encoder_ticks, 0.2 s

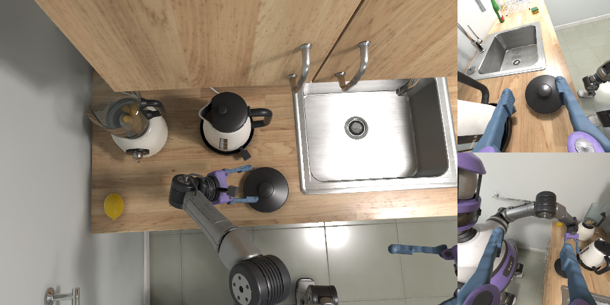R joints 91 25 -25 100 -56 87 9, 329 -68 544, -19 89 -41, 97 10 -22, 100. L joints 123 -15 147 90 90 92 -141, 549 176 171, 10 -83 -55, -99 -12 0, 74. Torso joints 288. Camera 456 246 1247, 17 -2 -99, -5 -100 1
3087,2335,1763,3190,1412,3043,2146,100,3448,1881,3722,3075,3075,3094,445,74,288

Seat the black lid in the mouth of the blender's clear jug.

3088,2335,1763,3189,1412,3043,2147,100,3380,1843,3718,3048,3112,3113,406,74,287
